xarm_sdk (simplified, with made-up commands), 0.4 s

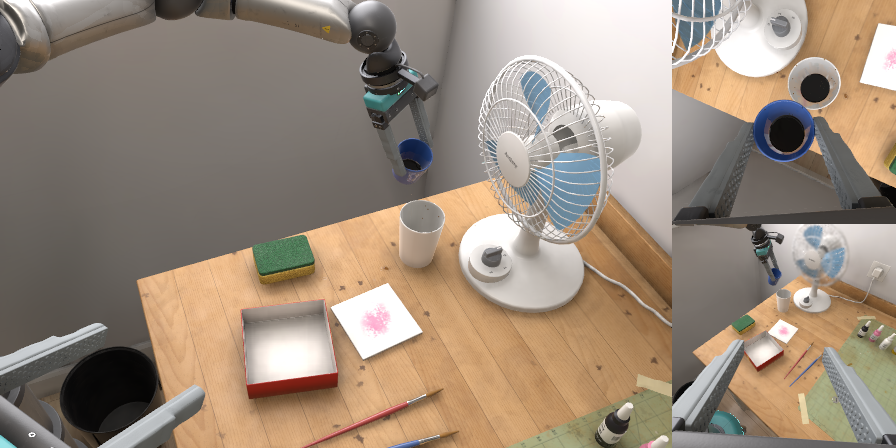R 383 -38 463, 11 84 -53, 99 -15 -4, 80. L 413 567 183, 34 7 -94, -31 -93 -19, 59. Camera 597 -198 875, -25 62 -74, 92 40 2
right.set_servo_cartesian([383.1, -38.0, 462.8, -175.8, -57.8, 77.8])
right.set_gripper_position(850)
left.set_servo_cartesian([412.7, 566.7, 183.5, -168.7, -17.1, -21.9])
left.set_gripper_position(627)

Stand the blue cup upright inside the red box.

right.set_servo_cartesian([382.4, -38.3, 481.7, -175.8, -57.8, 77.8])
left.set_servo_cartesian([411.8, 567.1, 202.5, -168.7, -17.1, -21.9])
left.set_gripper_position(565)
